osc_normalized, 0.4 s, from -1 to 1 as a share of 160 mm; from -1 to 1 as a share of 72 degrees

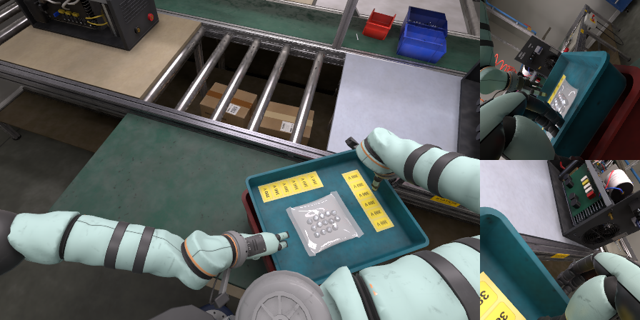R 207 -660 192, -13 2 -99, -15 -99 0, 34, tips 12 16 105, 18 62 106, 3 63 106. L 201 -320 192, 15 -35 -92, 21 92 -32, 34, tips 13 -16 104, 18 -63 105, 4 -63 105. Camera 93 -184 774, 49 -25 -84, -43 -90 2

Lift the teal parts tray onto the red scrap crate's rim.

[0.014, -0.032, 0.347, 0.000, 0.000, 0.000, 0.17, 0.000, 0.000, 0.000, 0.000, 0.000, 0.000, 0.000, 0.000, 0.000, -0.010, 0.117, 0.302, 0.000, 0.000, 0.000, 0.14, 0.000, 0.000, 0.000, 0.000, 0.000, 0.000, 0.000, 0.000, 0.000]
